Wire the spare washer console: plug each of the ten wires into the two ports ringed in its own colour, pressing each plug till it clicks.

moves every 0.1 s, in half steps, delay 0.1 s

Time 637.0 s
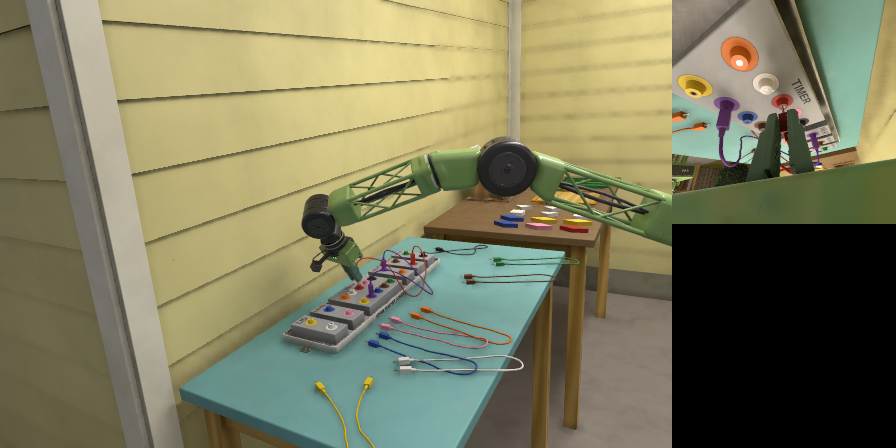C515 R504630576536588532433500574011e590548529

R500540500
R500546500
R500552500
R500554500
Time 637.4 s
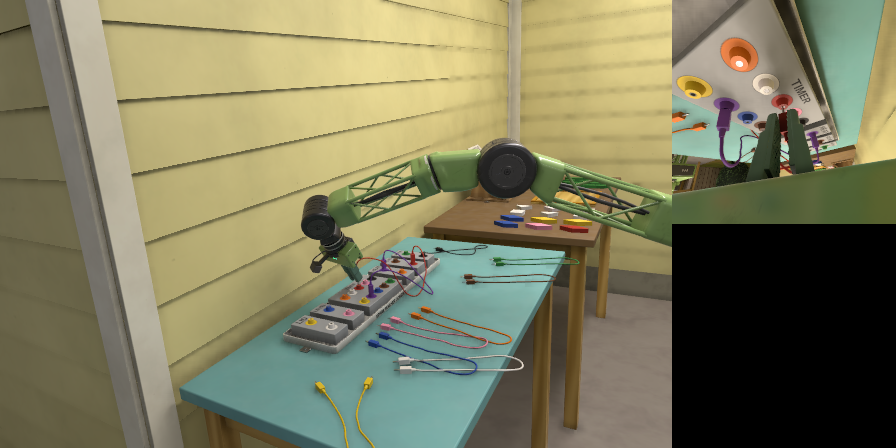C515 R504630576536587534433499574011e590549528

hold
hold
R500528500
R500506500
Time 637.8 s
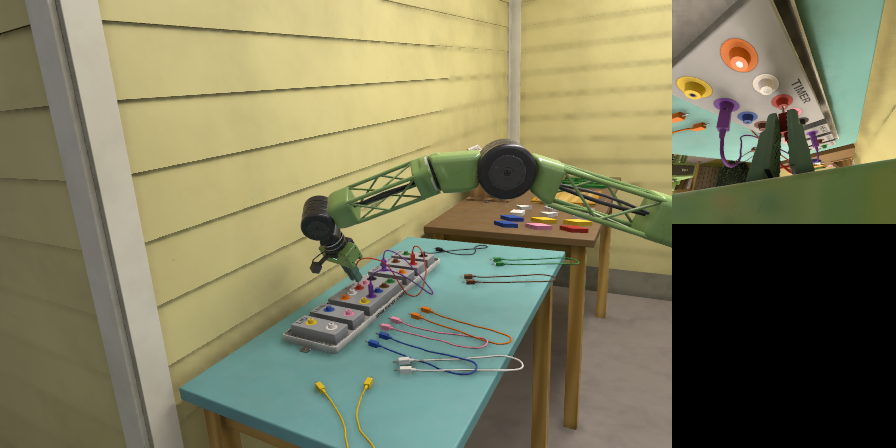C515 R504630576537587534433499574011e590549528

R500500500
hold
hold
hold
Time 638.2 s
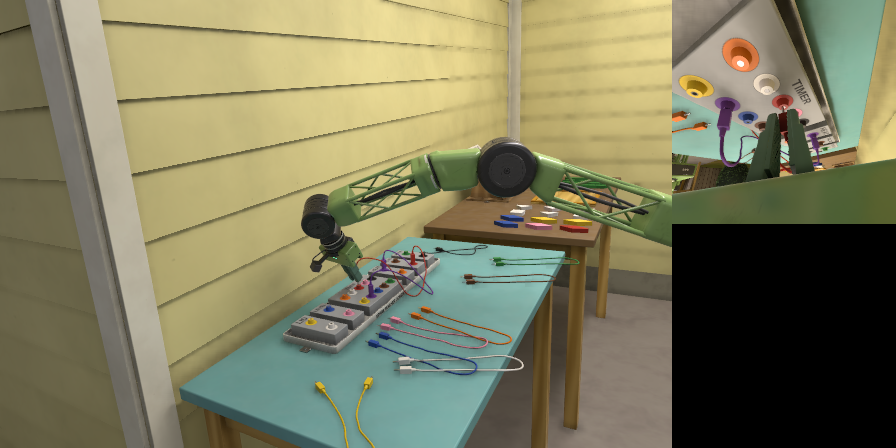C515 R504630576536588532433500574011e591548529

R500502500
R500506500
R500508500
R500510500
R500508500
hold
R501508502
hold
R502508499
hold
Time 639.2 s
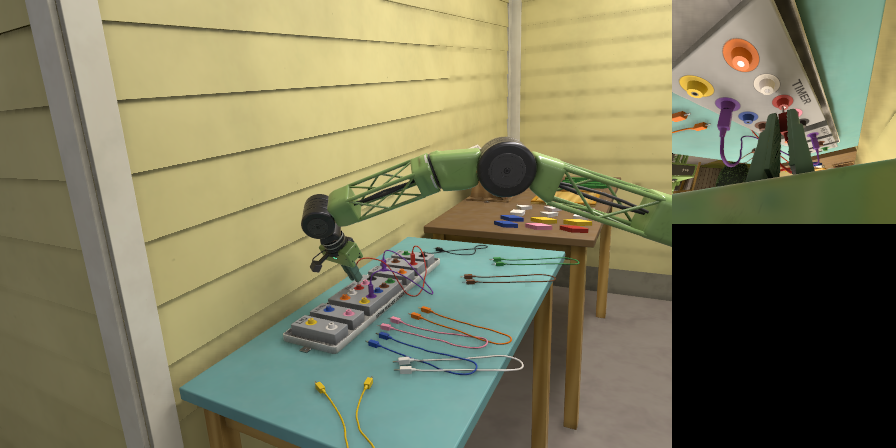C515 R504630576536588532433500574011e591547529

R499508498
R498508501
hold
R498506501
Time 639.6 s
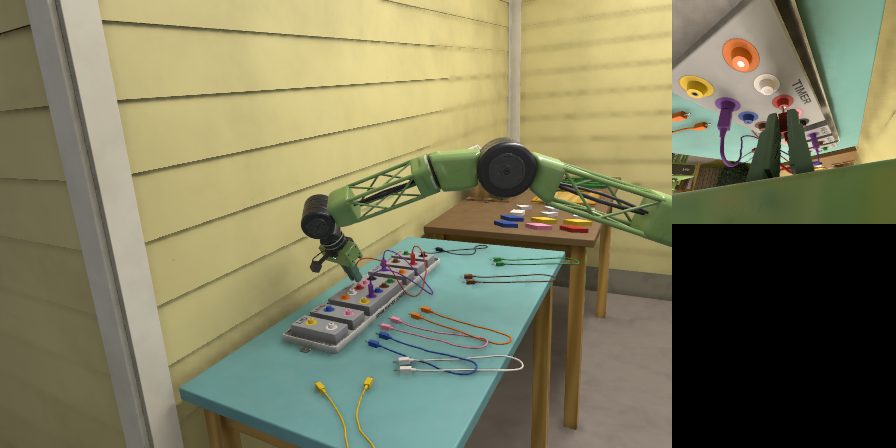C515 R504630576536588532433500574011e590548529

R498506501
R498508504
R500508504
hold
R504508502
hold
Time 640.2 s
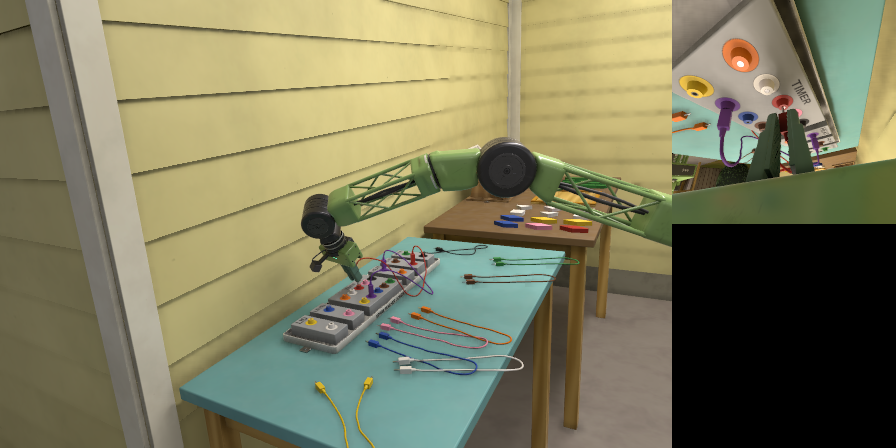C515 R504630576535588532433500574011e591547529

R506508501
hold
R504508500
R503508498
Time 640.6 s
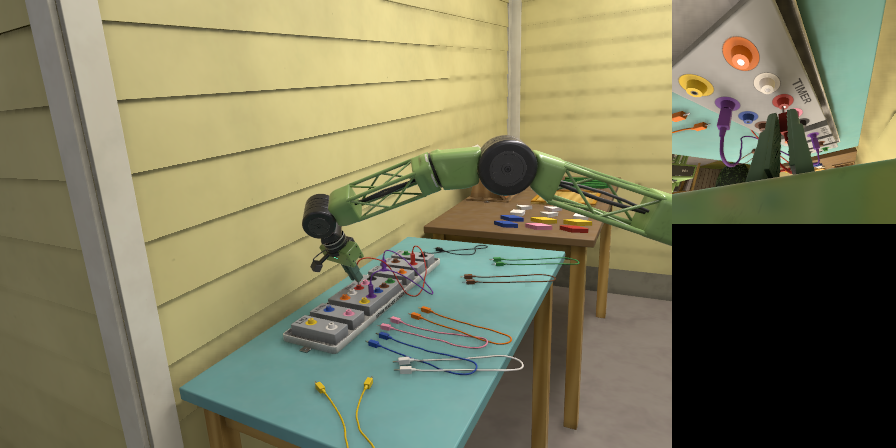C515 R505630576535588532433500574011e591547529

R501508497
R500508496
R498508497
R495508496
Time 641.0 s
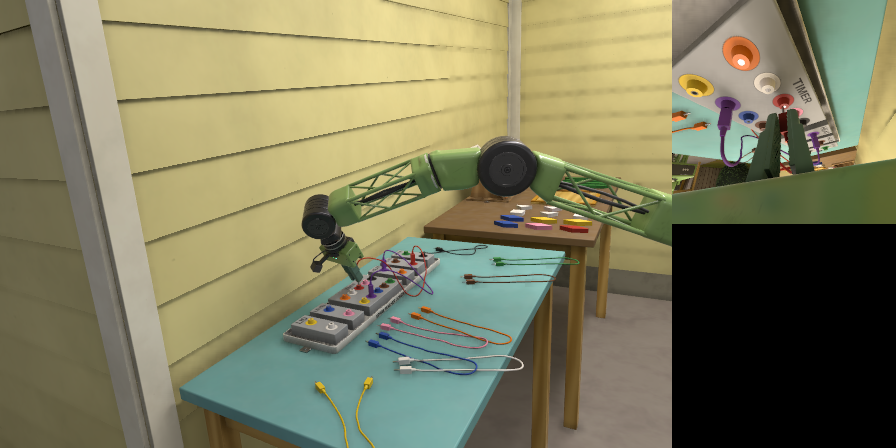C515 R505630575536588532433500574011e591547529

R492508495
hold
R494506502
hold
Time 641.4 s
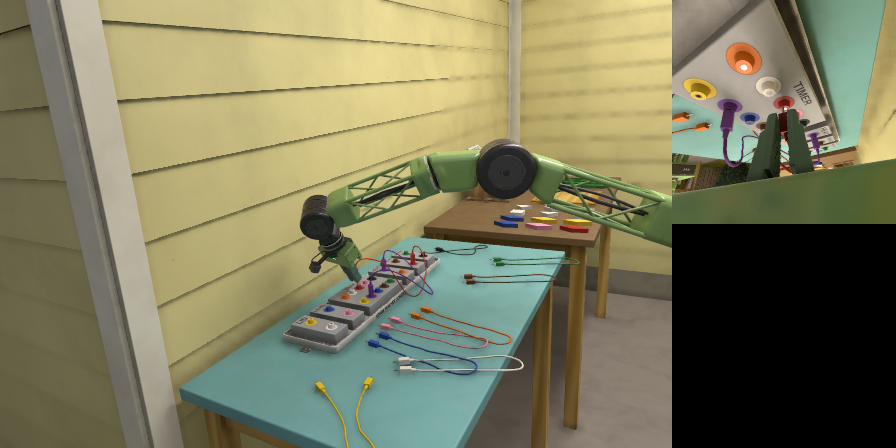C515 R503631575536588532433500574011e590549528

R501504502
R504504500
R503506501
R501508502
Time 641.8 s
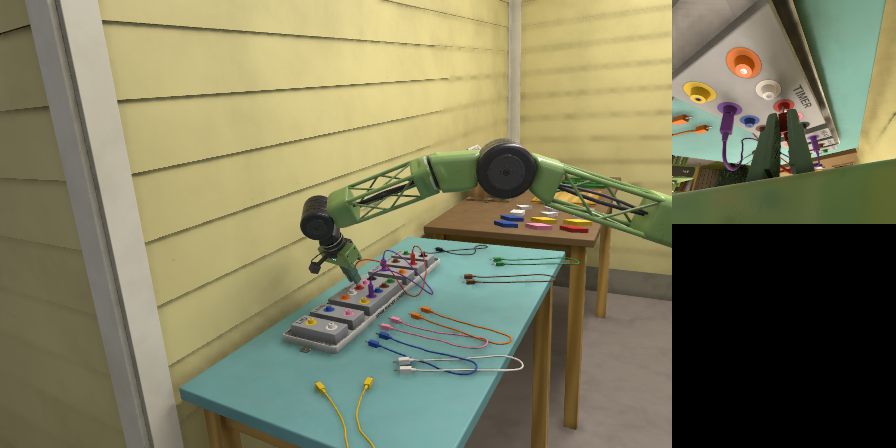C515 R503631575535588532433500574011e590549528

R501510502
R501508502
R501508502500500500500
R500508500
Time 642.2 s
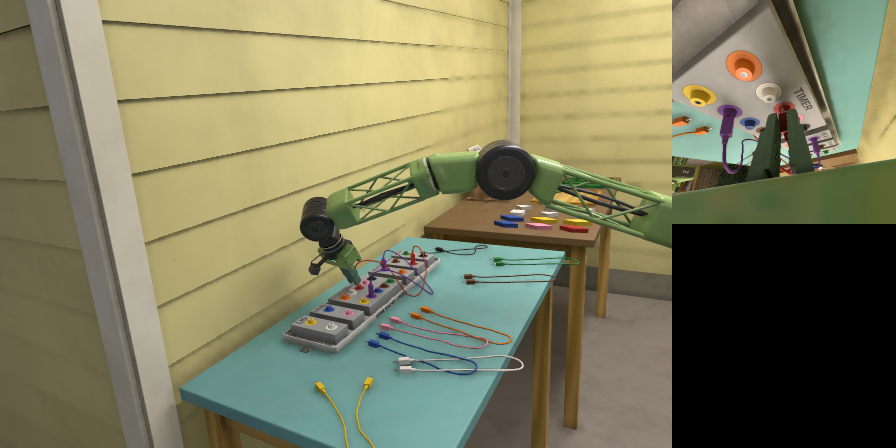C515 R503632575535588531433500574011e590549529

R501508502
R501508502
R501508502500500500500
R500510500
hold
R500512500
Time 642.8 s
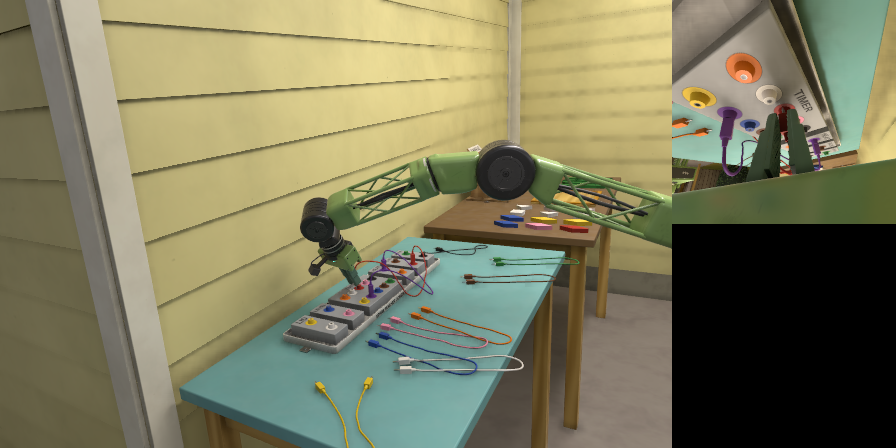C515 R503632574535588532433500574011e590549528

hold
hold
R501512502499500498500
R500502500500500500500
hold
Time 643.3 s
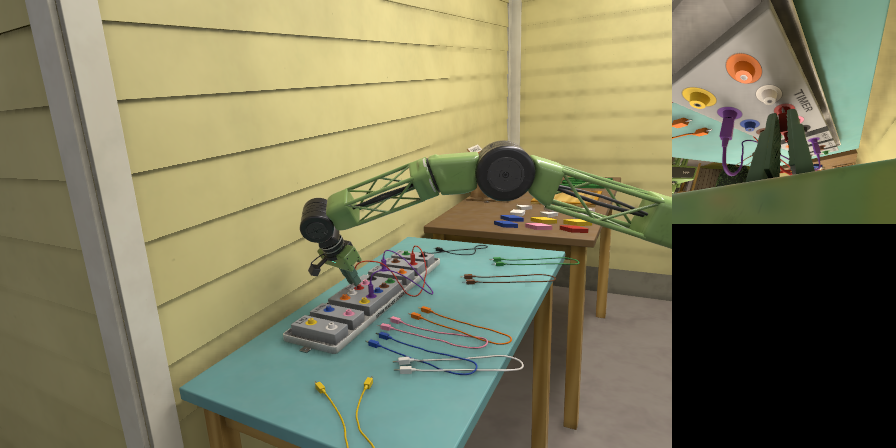C515 R503632574536588532433500574011e590550528

hold
hold
hold
R498494501502500499500
R500486500502500496500
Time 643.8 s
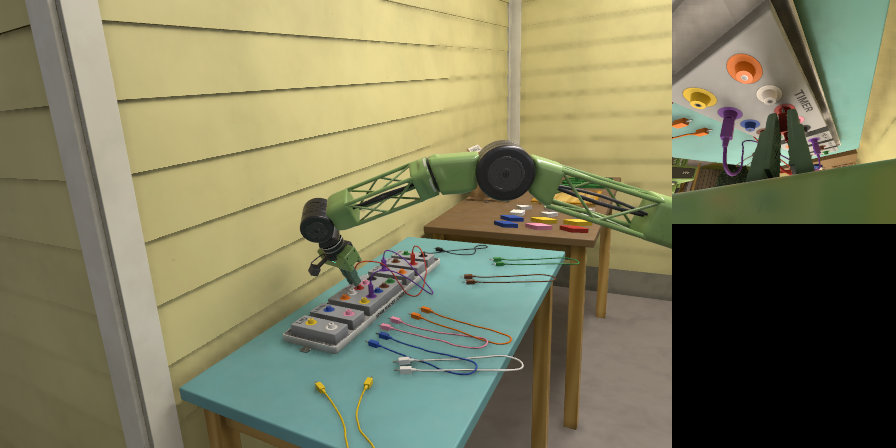C515 R503632574535588532433500574011e590550528

R503482501502500496500
R502484503
R507488507
R509494511
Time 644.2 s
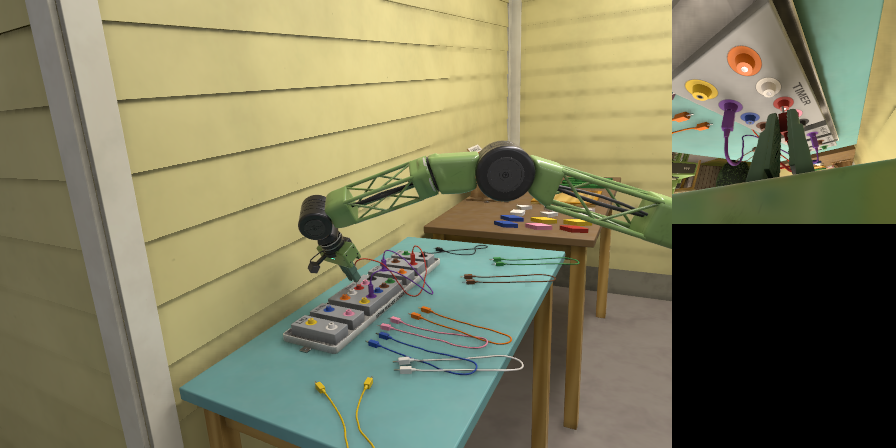C515 R503629575537587533433500574011e590549528

R507496507
hold
hold
R500500500
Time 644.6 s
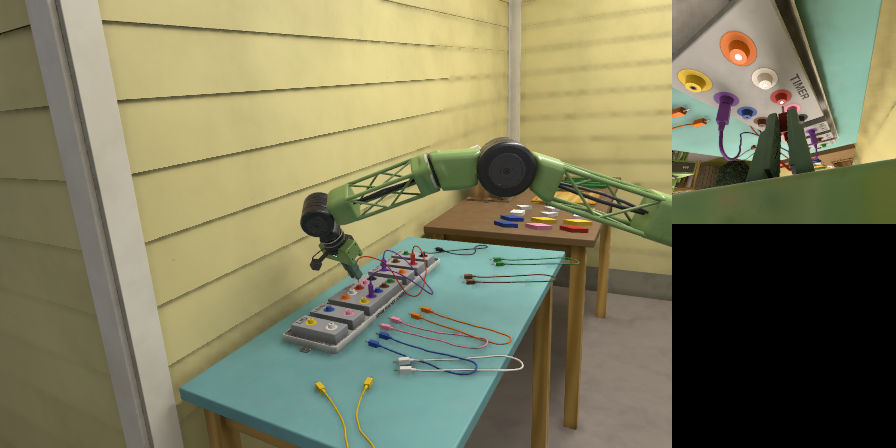C515 R505628576537587533433500574011e591548529

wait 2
R501504502
R501508502
R500512500
R500514500
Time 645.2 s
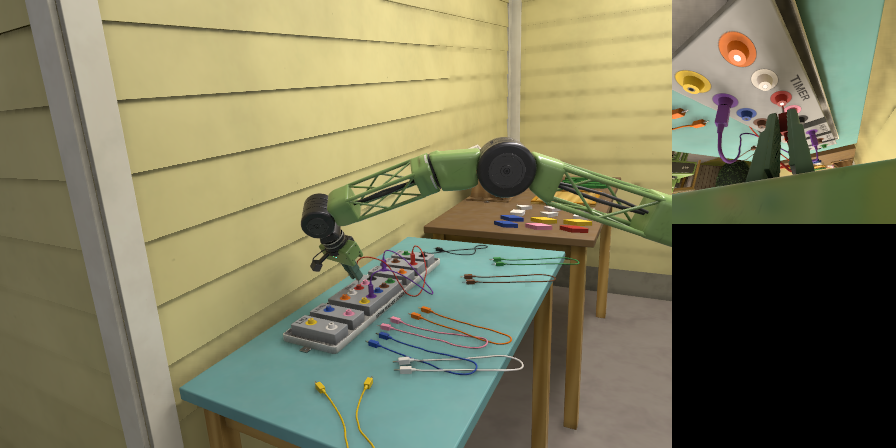C515 R505630576537587533433500574011e591548529

R500514500
R500512500
R500510500
hold
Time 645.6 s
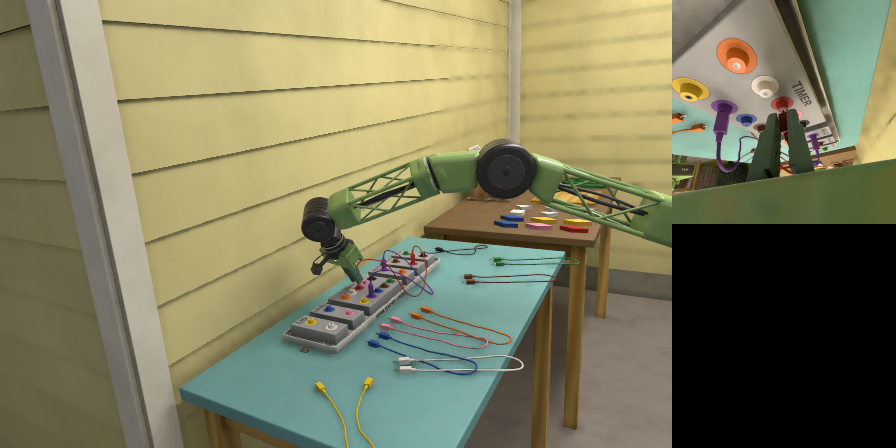C515 R505632576537587533433500574011e590549529

hold
R500512500
R500518500
R500520500
R500522500
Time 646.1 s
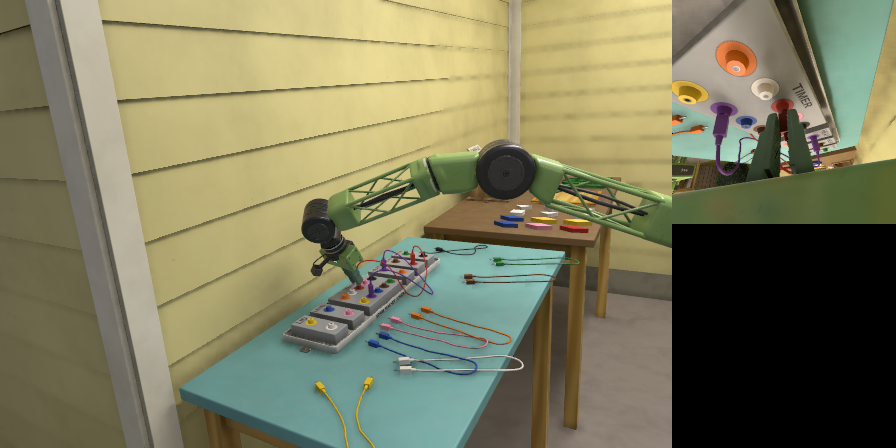C515 R505633576537587533433500574011e590549529

R500522500
R500528500
hold
hold
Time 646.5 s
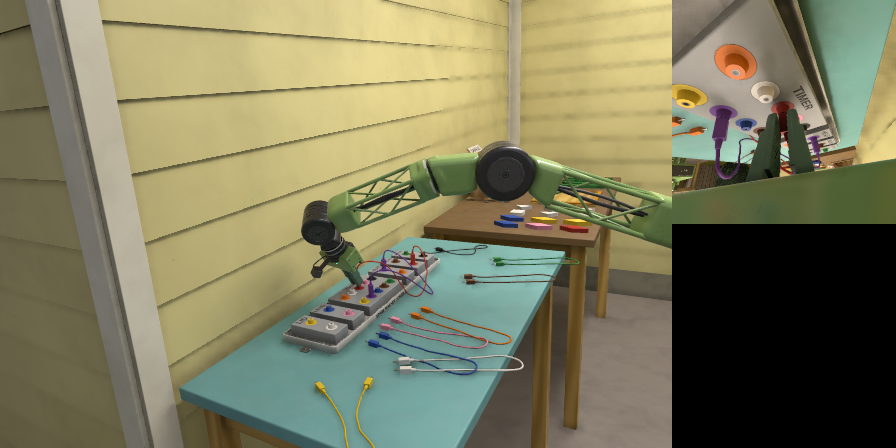C515 R505633576537586534433500574011e589550529

R500512500
R500498500
R500496500
hold
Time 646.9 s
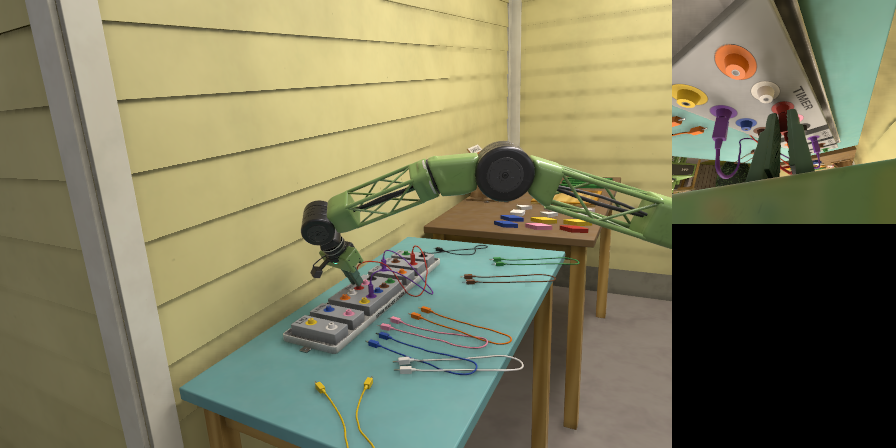C515 R505633576537587533433500574011e590549529

hold
R500500500
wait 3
R500500500500500500511
hold
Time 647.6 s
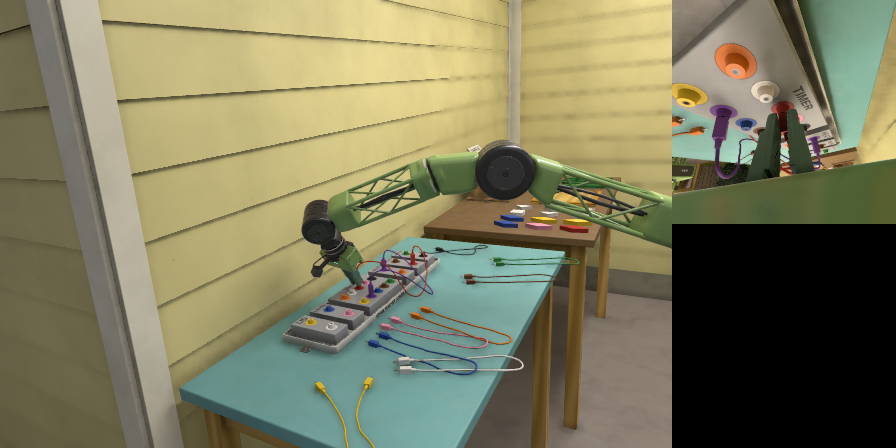C515 R505633576537587533433500574011e590549529

hold
hold
R496490498501500502500
R490460492502500506500
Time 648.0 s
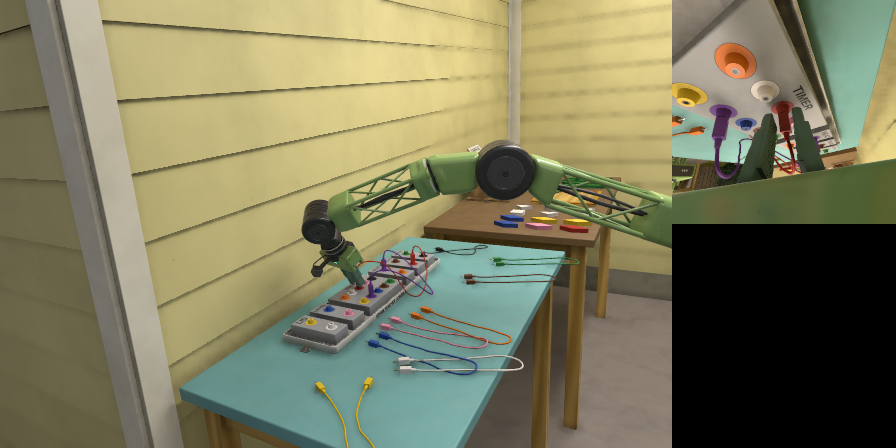C515 R505633576537587533433500574022e590549529

R484430486496496509500
R483406485485492517500
R495408489468490520500
R524418497452488521500
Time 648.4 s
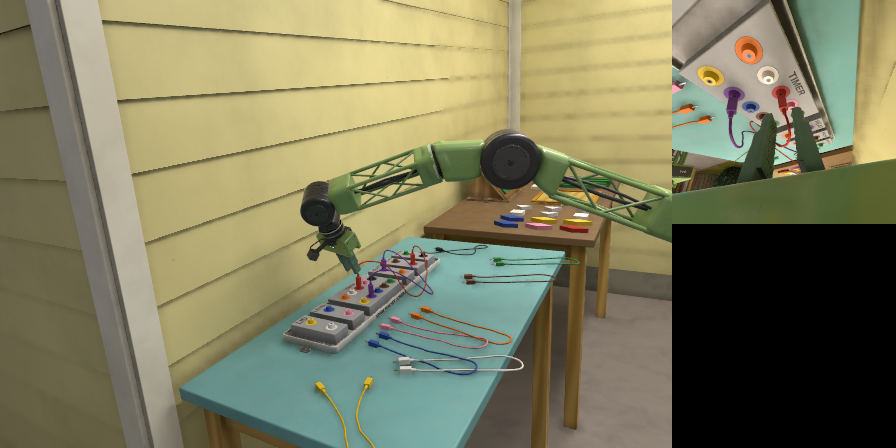C515 R501617573527592527430499572022e596536529

R549446507442488520500
R570472513439492520500
R577490517441494519500
R580498518444498519500
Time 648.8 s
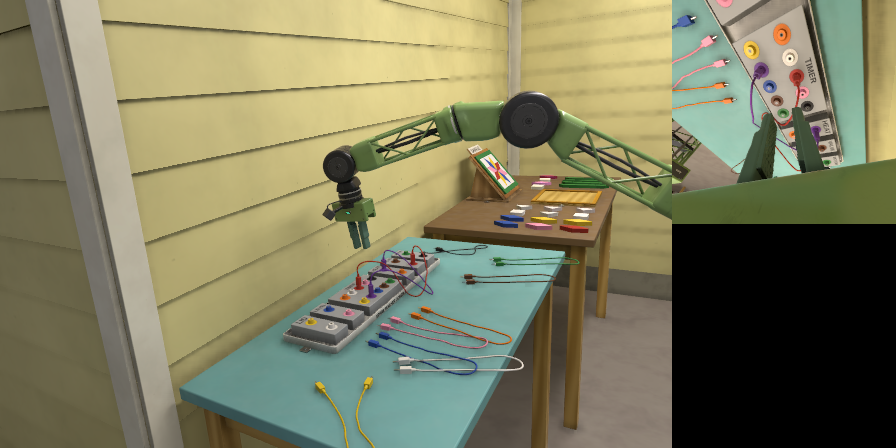C515 R513607575512599489424516563022e613517544

R578500519446504523500
R577500520451508527500
R575500521456512528500
R573500522459516528500
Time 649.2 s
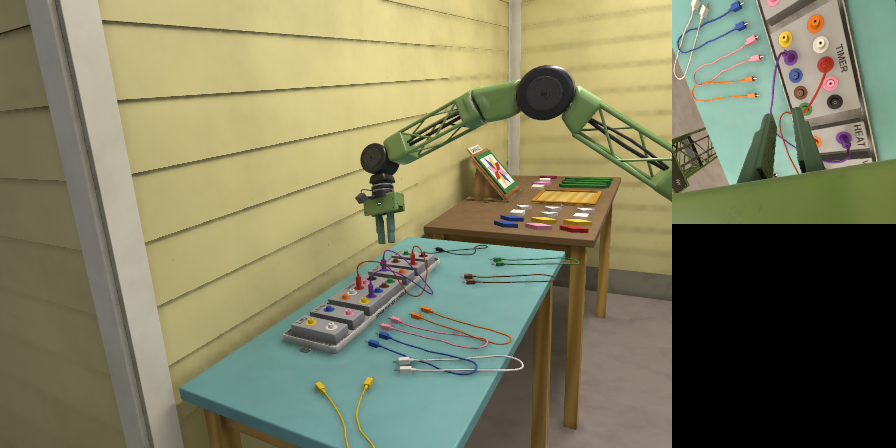C515 R530607578493588454422524558022e630505557

R572500523463520528500
R570500524468524528500
R569498523474526526500
R565502525477528524500
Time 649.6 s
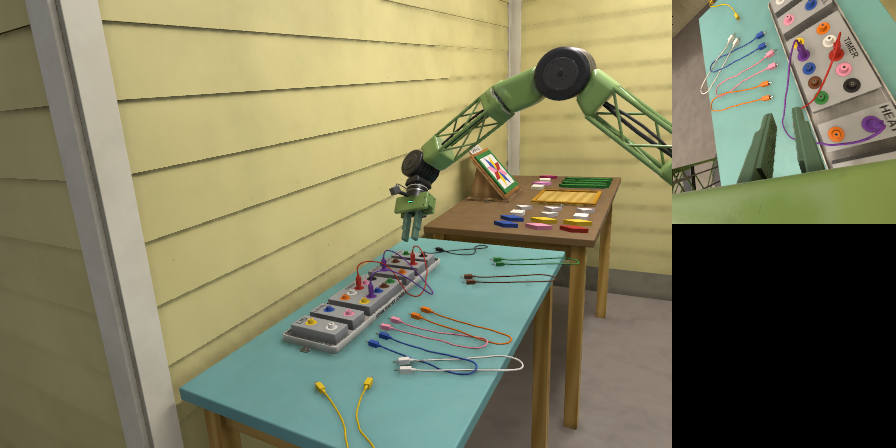C515 R545607583466570437426523564022e645497567

R565500525482532523500
R568502525486534523500
R569502527490536521500
R570504529493538519500
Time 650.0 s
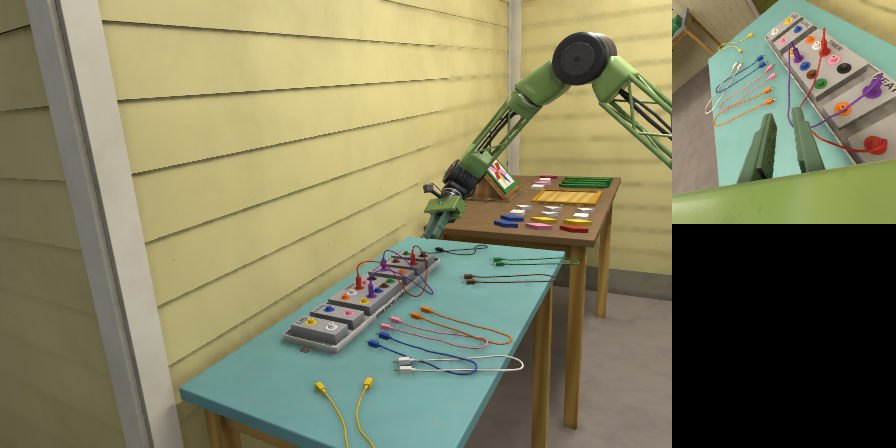C515 R560607588440553441440519578022e659489572

R572502528498542515500
R576502530503544512500
R578506533505544508500
R581514534509546504500
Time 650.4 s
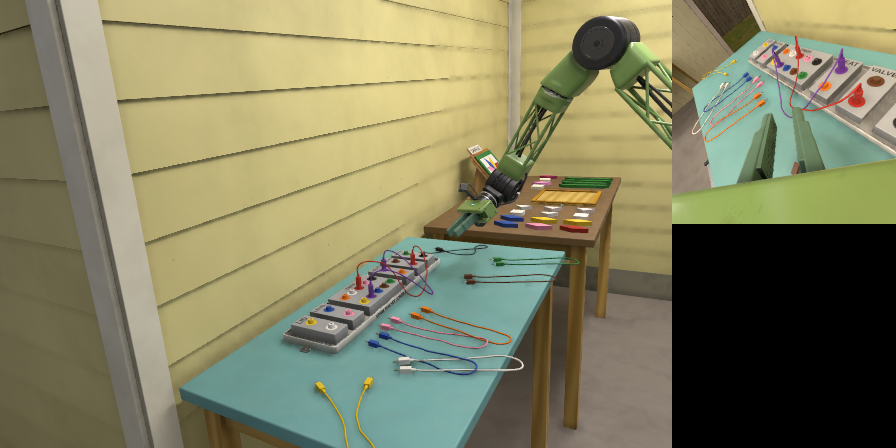C515 R576608595418545464466514593022e672481572

R577528532513546499500
R562554527514542491500
R542576521513536487500
R521582510512526485500
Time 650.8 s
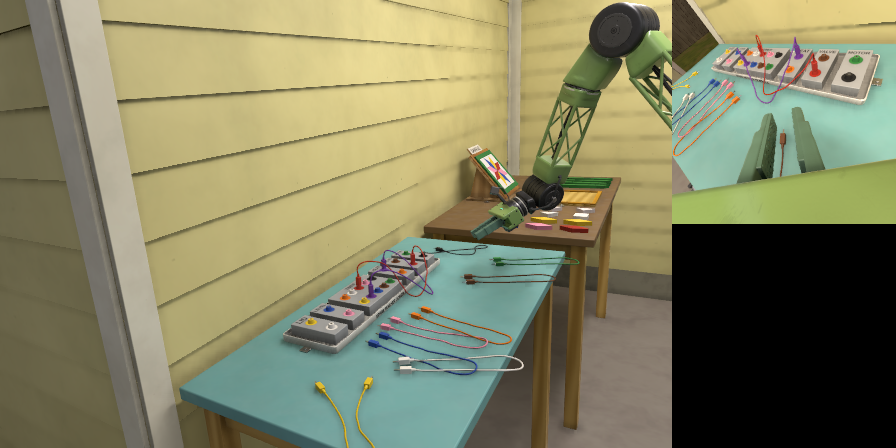C515 R592616601413549496499505600022e675479571

R505576504509518485500
R497566502502510489500
R497546499500504493500
R498522501
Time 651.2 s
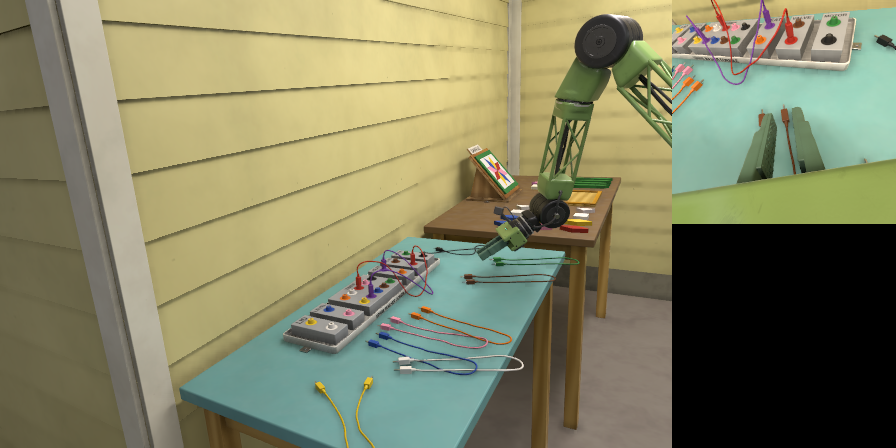C515 R593632602418556508510500599022e667485574

R499504498
hold
R500500500
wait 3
R480512498
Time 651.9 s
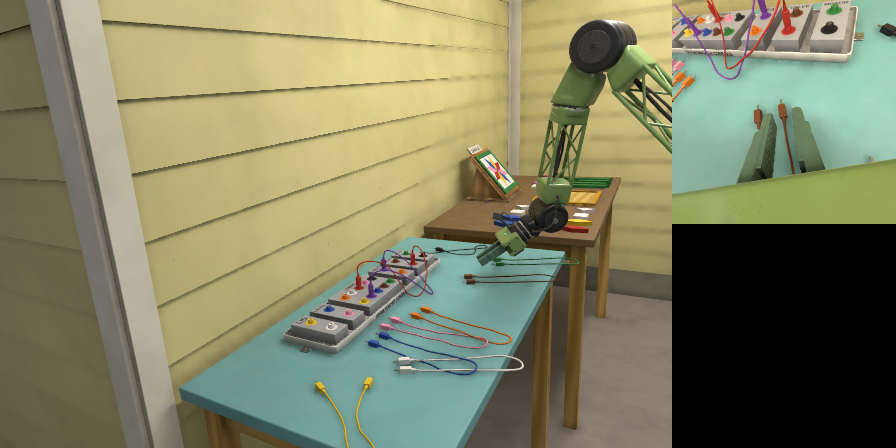C515 R593633602418557509511500599022e666486574

R462526496
R456536495500502500500
R466536495
R476532499
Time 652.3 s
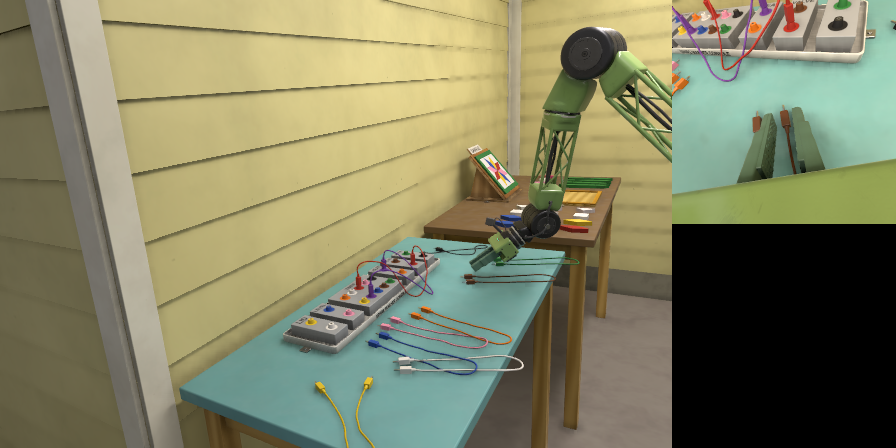C515 R586639601419557509511500599022e658492575

R487526501
R497514502
hold
R502500499499500498500
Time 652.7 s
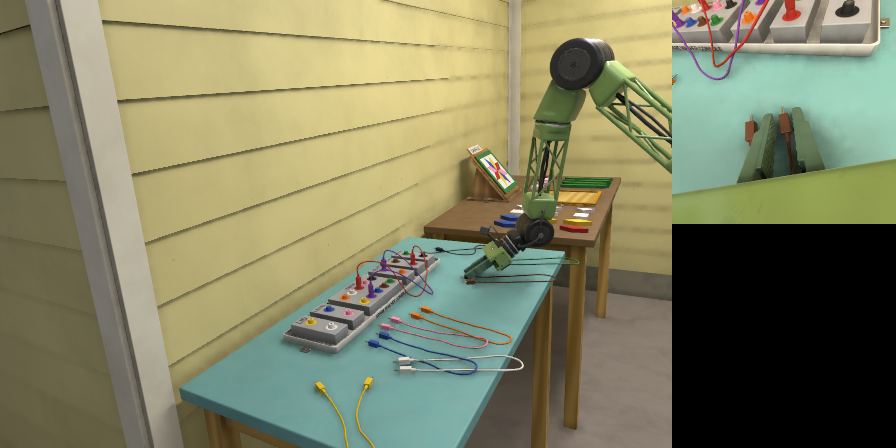C515 R583644601418557509511500599022e655495577

R502500499499500498478
R500500500
hold
hold
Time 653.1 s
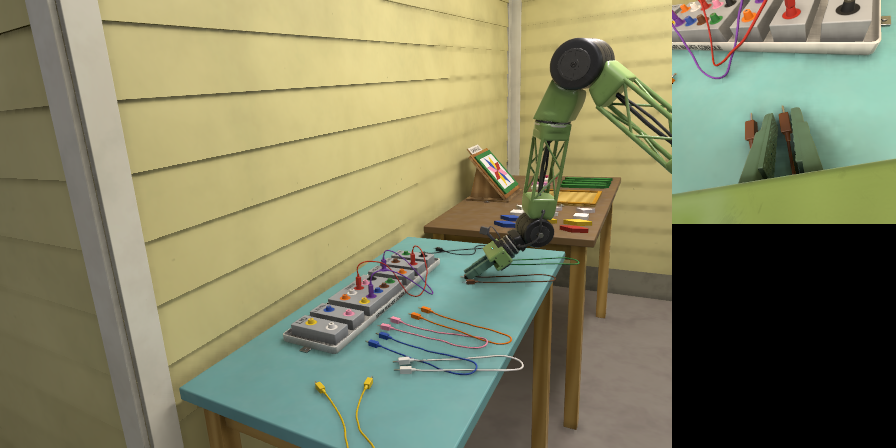C515 R583644601419558509511500599012e655495576

hold
hold
hold
hold
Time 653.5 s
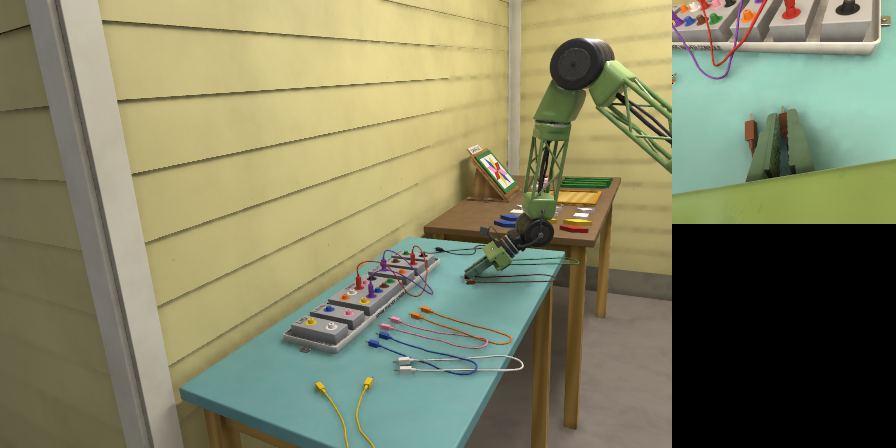C515 R583644601419558509511500599011e655495576

R500470500500498504500
R499440498501496509500
R501422497494488513500
R498424497484478515500
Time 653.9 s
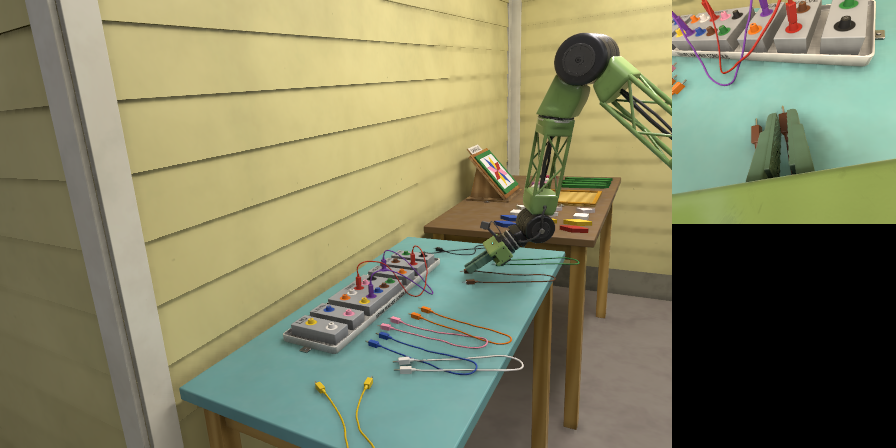C515 R583635601416554507509501600011e661489574

R500426496479472516500
R500428496480468513500
R495430496481464507500
R492432498485460502500
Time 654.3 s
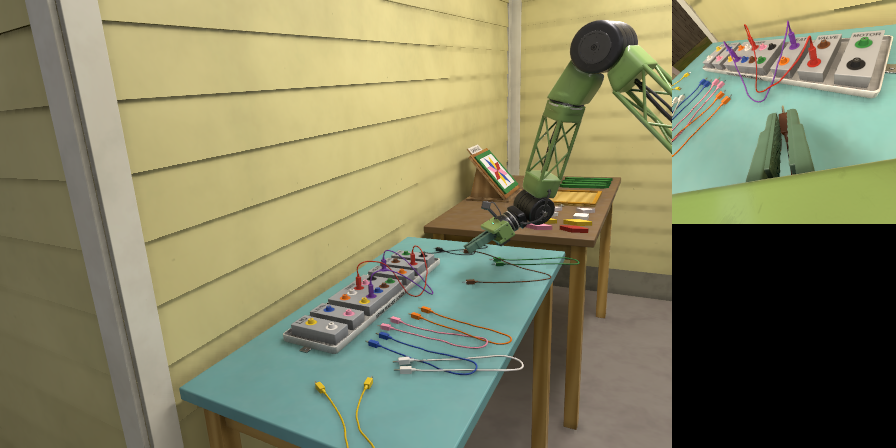C515 R583619600412545482487515598011e671485576

R481442503491458496500
R470454509493460493500
R463470512497462488500
R459484514502464485500
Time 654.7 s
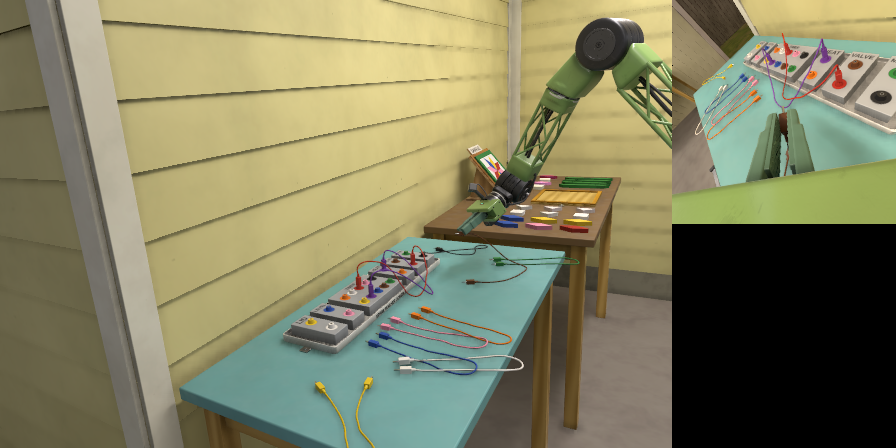C515 R578607601424546453459523589011e670486578

R457492515506466480500
R457496518509468477500
R457500518513472475500
R456502516516474473500
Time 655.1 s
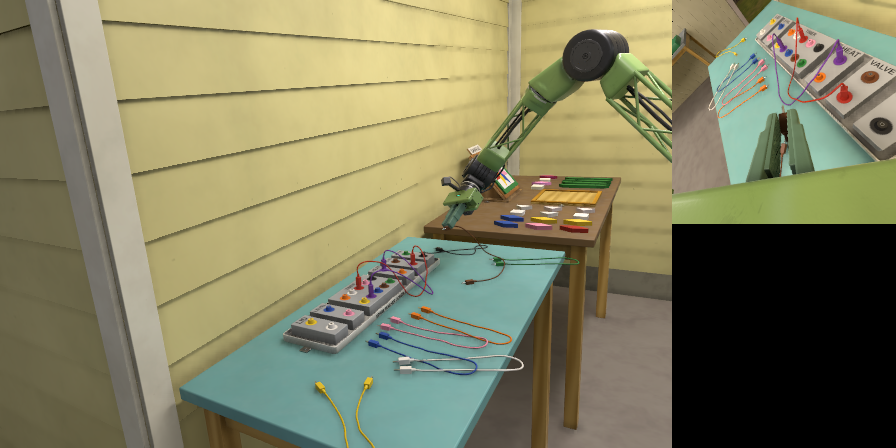C515 R569605605447559439442527577011e661493580

R457500518520476471500
R456502521522478467500
R456502521528482466500
R453502523531484464500
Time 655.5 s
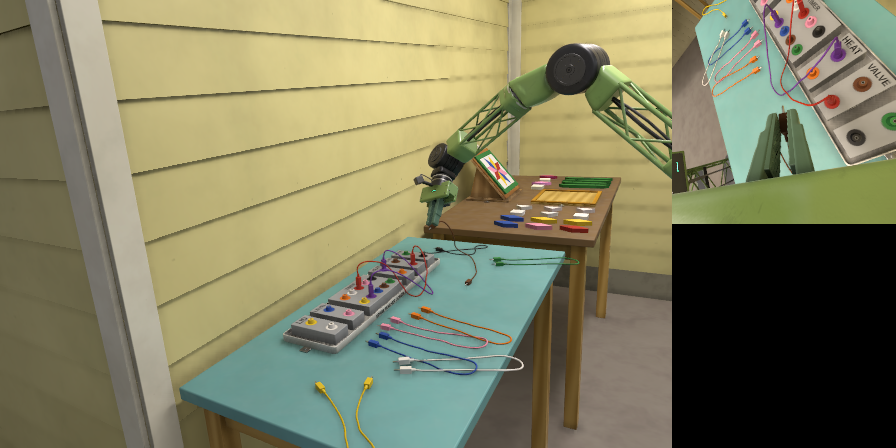C515 R559606610474577442436531570011e649501577

R451500524537488462500
R451504527542492462500
R451502527546498461500
R449504532552502462500
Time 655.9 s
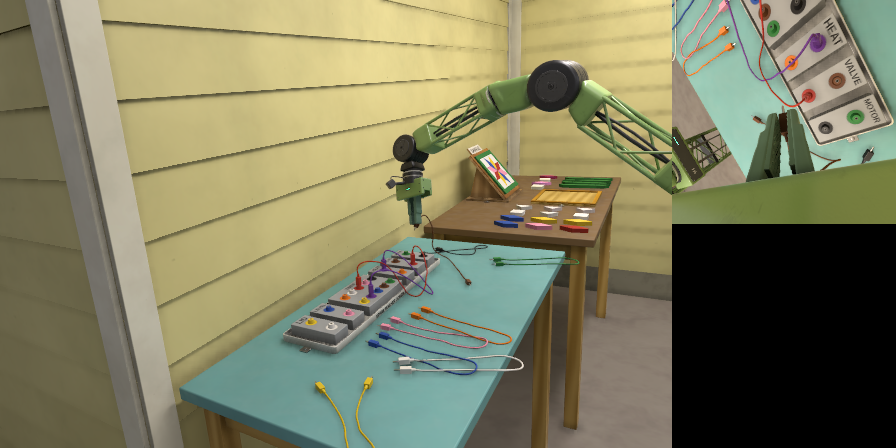C515 R549605615503594466439528574011e633511571

R449514532555506463500
R454522529556508465500
R464538525556510465500
R477550519554510466500
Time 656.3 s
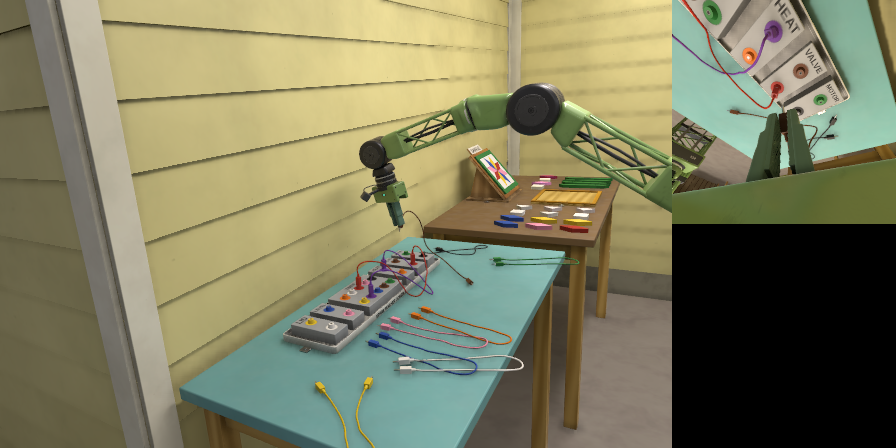C515 R539609622529596504449512585011e616526563

R489566512541506472500
R498574504524504478500
R501566502510502486500
R502554499500500493500
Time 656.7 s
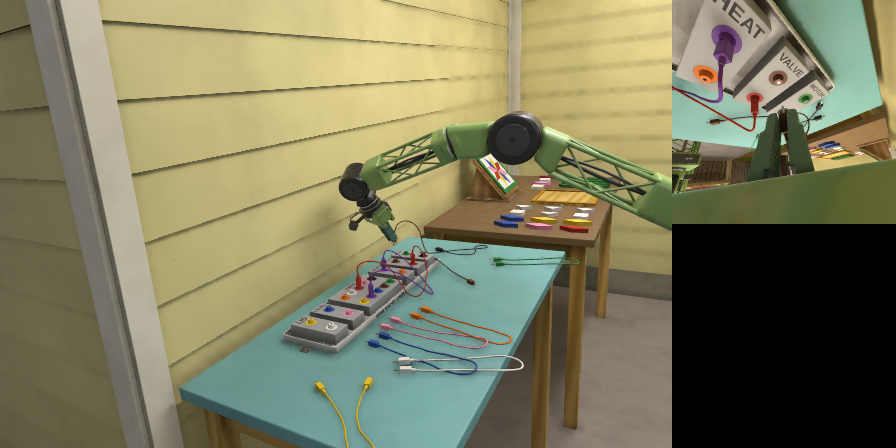C515 R536623625547584525455499589011e606540560

R503528498
hold
R500500500500500500500
hold
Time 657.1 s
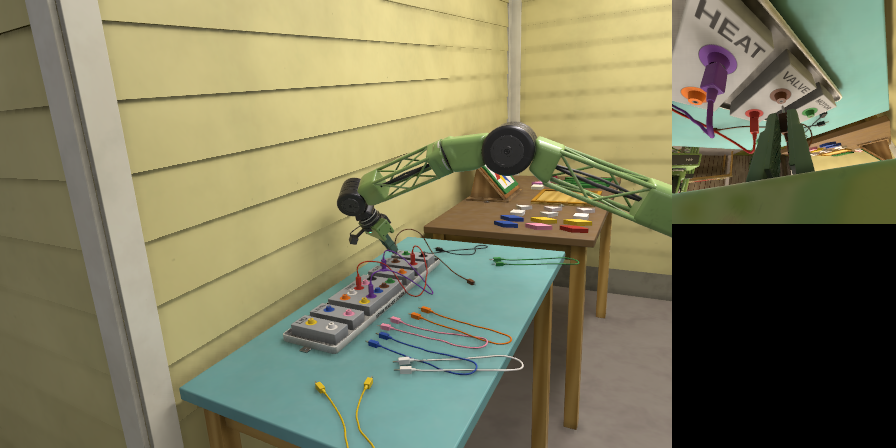C515 R537628625549584525455500589011e605542560

hold
hold
R500504500
R502510499
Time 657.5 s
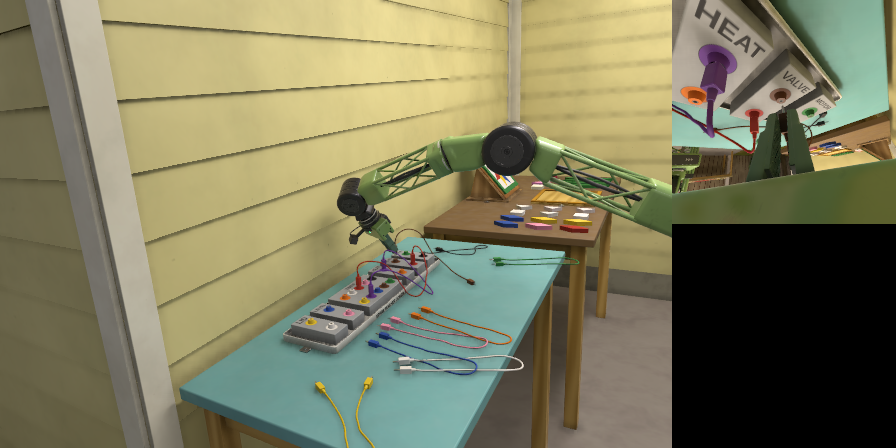C515 R537628625549583525455500589011e605542560

R502514499
R500514500
R498518501
R500520500
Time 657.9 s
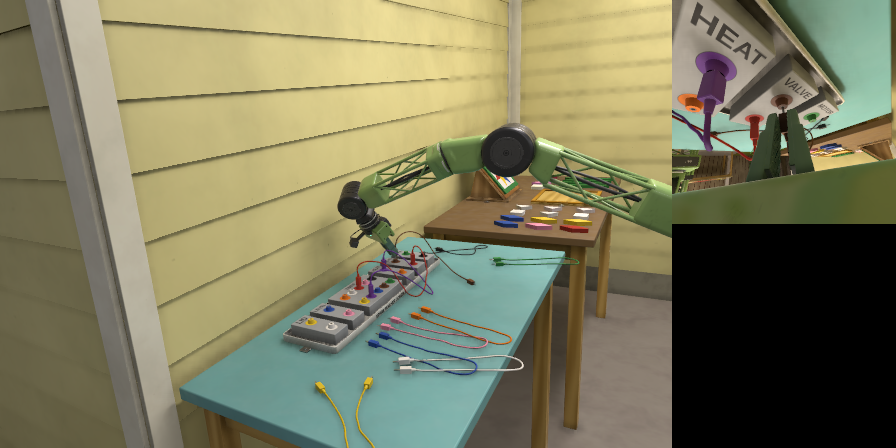C515 R537631625549583525455500589011e604543561

R500522500
R500524500
R500528500
R500528500
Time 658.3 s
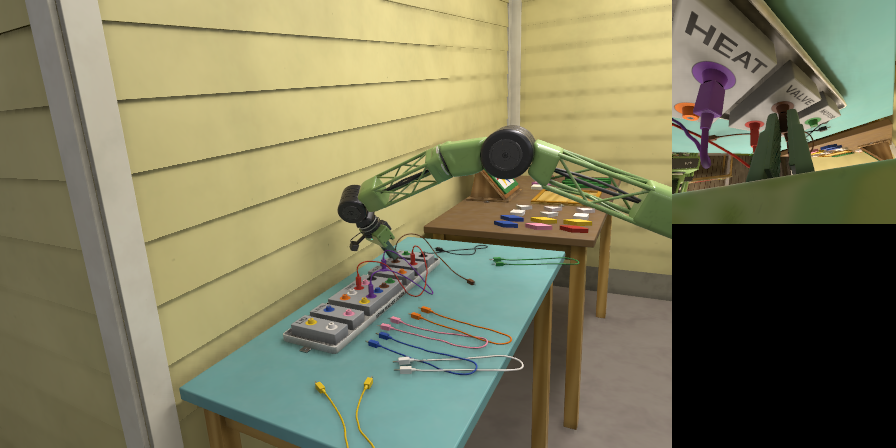C515 R537633625550583526455500589011e603545560

R500528500
hold
hold
R500512500
